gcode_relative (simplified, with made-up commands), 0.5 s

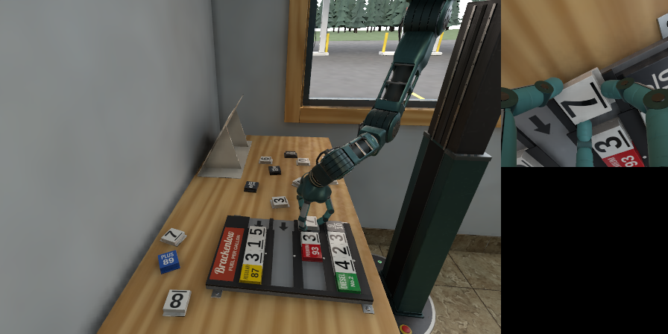R 393 291 32, 2 -1 -100, -52 86 -2, 51, tips 0 -35 152, 25 14 151, -32 19 152. Base. Camera 484 976 573, 12 -88 -47, -99 -13 -1

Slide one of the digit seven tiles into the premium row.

G91 G1 X0.7 Y4.2 Z2.0 A2.0 B1.4 C-0.2 S66.0
M100 (thumb) 0.0 -9.2 0.7
M100 (index) 10.2 6.0 1.0
M100 (middle) -8.3 5.5 0.6
